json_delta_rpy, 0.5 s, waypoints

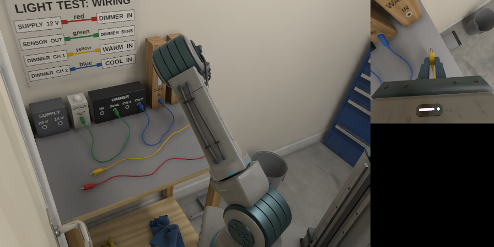R 293 -578 929, 8 -35 -93, -97 -24 0, 12. Base. Camera 183 407 1616, 10 -78 -62, -98 -19 8

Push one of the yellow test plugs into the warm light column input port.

{"arm": {"position": {"x": 39.3, "y": -62.7, "z": -20.0}, "rotation": {"roll": 0.3, "pitch": -0.4, "yaw": 25.3}, "grip": 0.00}, "base": {"forward": -0.2, "left": 0.0, "turn_left": 0.0}}
